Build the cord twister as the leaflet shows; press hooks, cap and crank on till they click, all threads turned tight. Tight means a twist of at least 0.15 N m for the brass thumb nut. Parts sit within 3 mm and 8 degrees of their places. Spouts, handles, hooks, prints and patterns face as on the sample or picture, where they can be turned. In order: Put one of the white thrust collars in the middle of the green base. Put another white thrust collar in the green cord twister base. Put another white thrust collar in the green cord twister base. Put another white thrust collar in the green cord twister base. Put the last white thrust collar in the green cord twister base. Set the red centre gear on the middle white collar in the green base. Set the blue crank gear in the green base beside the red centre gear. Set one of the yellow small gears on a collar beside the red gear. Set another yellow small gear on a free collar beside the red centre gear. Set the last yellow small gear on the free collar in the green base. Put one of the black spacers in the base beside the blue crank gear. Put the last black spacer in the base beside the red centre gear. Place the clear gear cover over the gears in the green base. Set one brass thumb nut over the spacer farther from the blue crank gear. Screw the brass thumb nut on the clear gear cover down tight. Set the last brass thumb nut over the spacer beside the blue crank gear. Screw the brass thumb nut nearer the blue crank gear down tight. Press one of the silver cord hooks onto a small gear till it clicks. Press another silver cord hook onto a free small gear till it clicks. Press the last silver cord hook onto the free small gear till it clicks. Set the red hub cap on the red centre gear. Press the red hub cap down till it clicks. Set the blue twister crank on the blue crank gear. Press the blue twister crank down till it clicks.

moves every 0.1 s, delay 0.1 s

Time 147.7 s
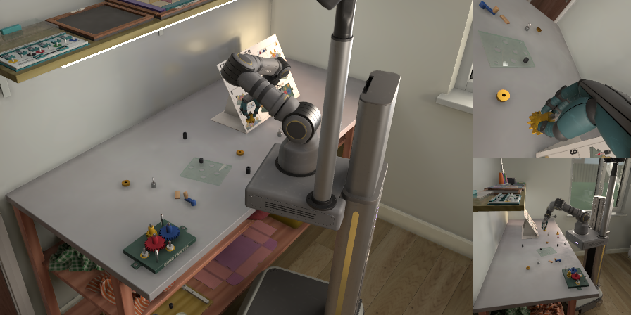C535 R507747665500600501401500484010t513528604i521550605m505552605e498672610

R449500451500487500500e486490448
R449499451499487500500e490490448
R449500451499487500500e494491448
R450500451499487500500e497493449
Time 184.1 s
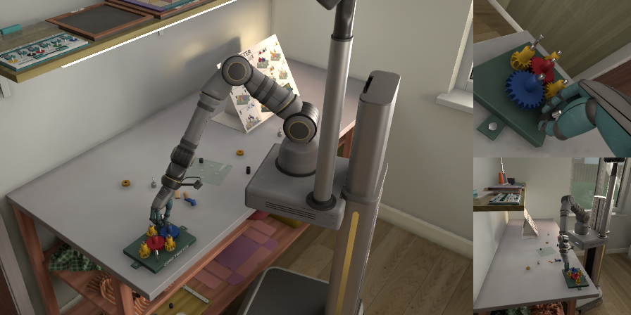C535 R440772545497600499433498426009t513529604i520551605m505551605e498663592

hold
hold
Rt501502500i500499500m500498500
Rt500501500i500499500m500499500
Rt500499500i500501500m500501500
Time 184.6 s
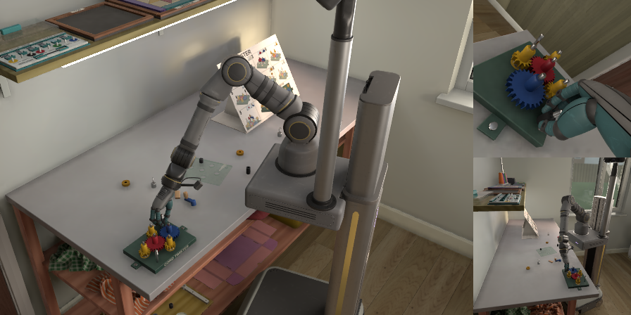C535 R440772545497600499433497426010t513529605i520551605m505551606e498663591

Rt500498500i500502500m500502500
Rt500498500i500503500m500503500
Rt500497500i500503500m500503500
Rt500493500i500507500m500506500
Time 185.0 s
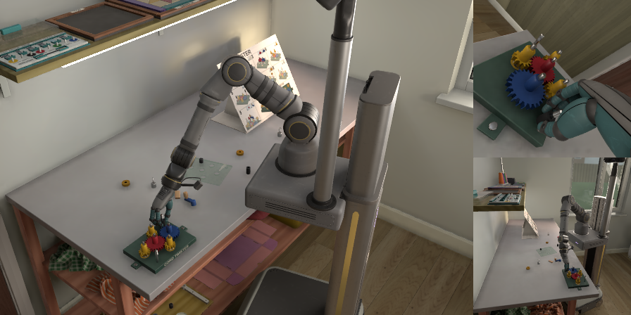C535 R440772545497600499433498426014t513527605i520553605m505553606e498663591

Ri500505500
hold
hold
Rt500499500
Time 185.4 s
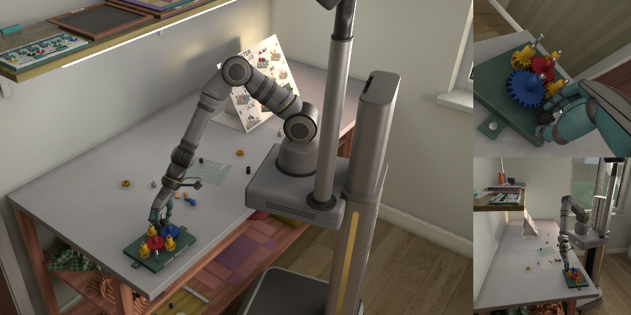C535 R440772545497600499433498426026t512520605i520558605m505559606e498663591

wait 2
Ri500501500
R500494501
R500484501
R500468501
R500452500
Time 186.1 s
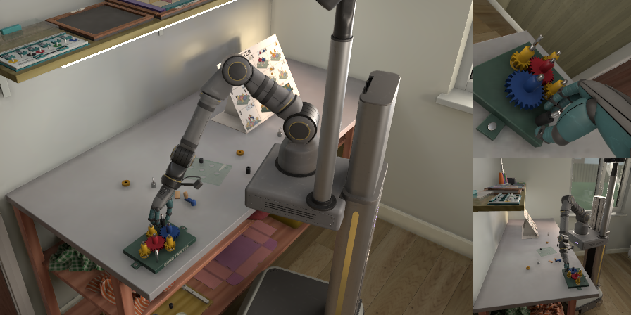C535 R440769546497600499433497426027t512520605i520559605m505559606e500660591

R501447500
R501452500
R501466501
hold
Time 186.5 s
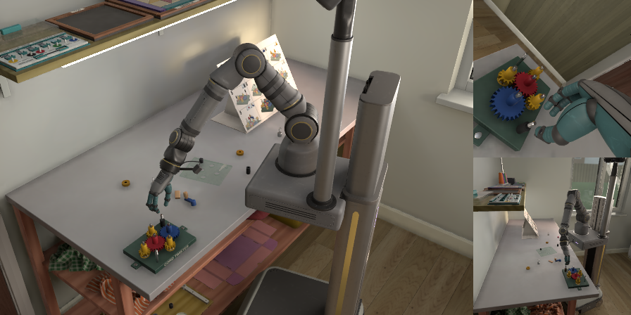C535 R440753545497600499433497426027t512520605i520559605m505559606e510650583

R500493501
R500498501
hold
hold
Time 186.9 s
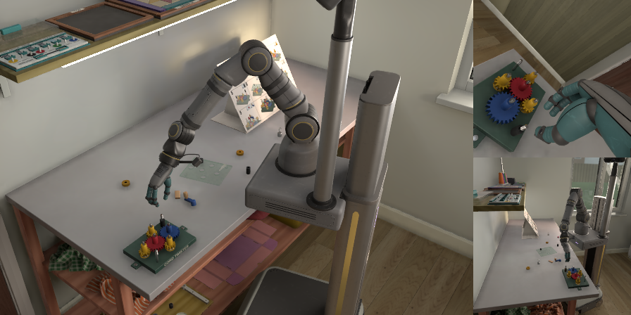C535 R440750545497600499433498426027t512520605i520559605m505559606e511649583

hold
R500501505500501500500
R499504515500503498500
R498509531500505496500e496502502
R497513549499508494500e494504504
R499516567498511493500e492506506
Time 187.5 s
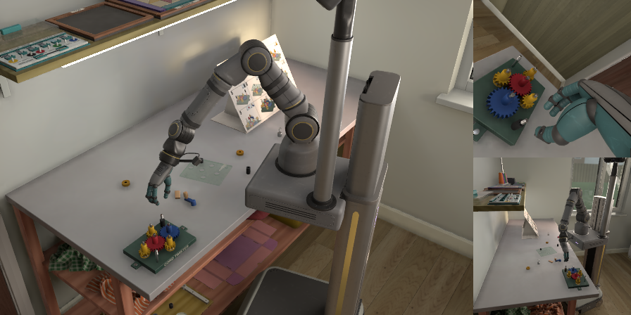C535 R440752551500600499430499428027t512520605i520559605m505559606e510650584

R502517585497514492500e491508510
R508516600497516492500e490509512
R515512611497518492500e490510514
R524506618497520494500e490510516
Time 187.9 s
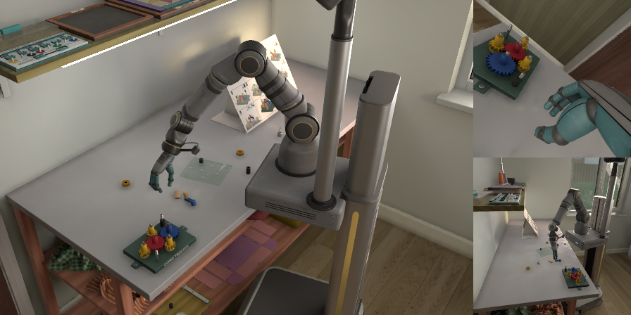C535 R441757579508600495420504440027t512520605i520559605m505559606e507653587

R534499621497521496500e491510516
R543490620498521498500e492510516
R550481616500520500500e493509515
R555471608502519502500e495508514
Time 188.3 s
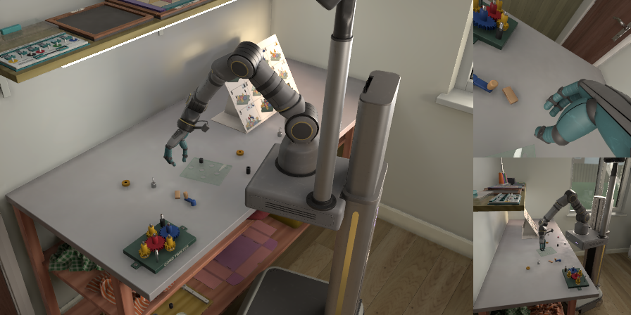C535 R452757619511599489408506461027t512520605i520559605m505559606e504656593

R558464597504517503500e496507513
R557459583506515504500e497506511
R554458568507512504500e497506509
R548459554507510504500e498505507
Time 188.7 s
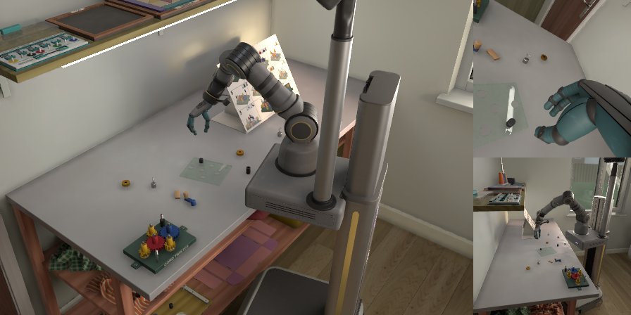C535 R470745651505600492402503480027t512520605i520559605m505559606e503658597

R540463541506507503500e498504506
R530470529505505503500e498503504
R520479519504503502500e499502503
R511489510e499501501
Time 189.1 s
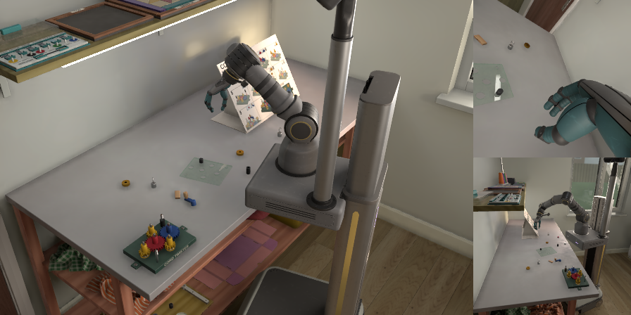C535 R483733665500600498401500488027t512520605i520559605m505559606e503660599

hold
hold
hold
hold
hold
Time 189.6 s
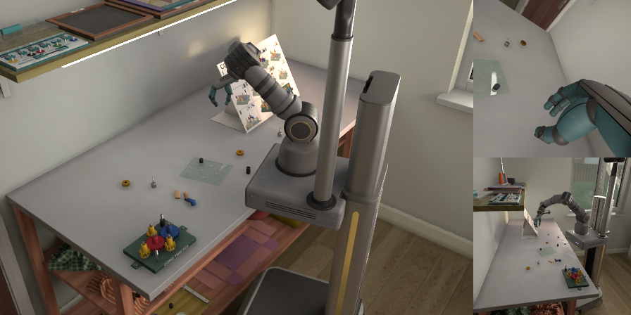C535 R485731667500600500401500489027t512520605i520559605m505559606e503660599

hold
R499500500
hold
hold
R500500500
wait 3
R500500500 B498505501
B494515504
B488529508
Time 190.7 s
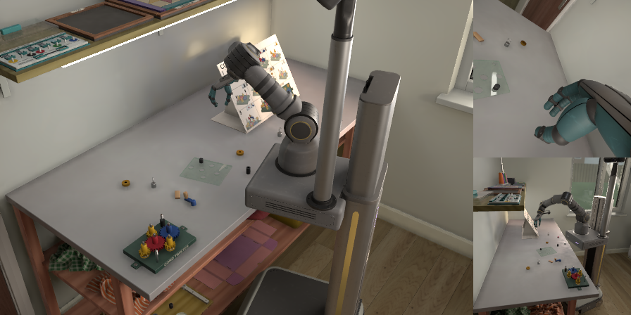C535 R484732665500600500401500488027t512520605i520559605m505559606e502660597

B483542512
B479552514
B476558516
B475559516
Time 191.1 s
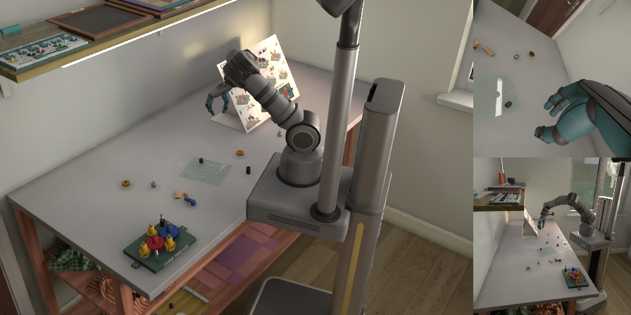C535 R481731640500600500401500485027t512520605i520559605m505559606e502660573

B477556516
B480549514
B484540511
B489527507
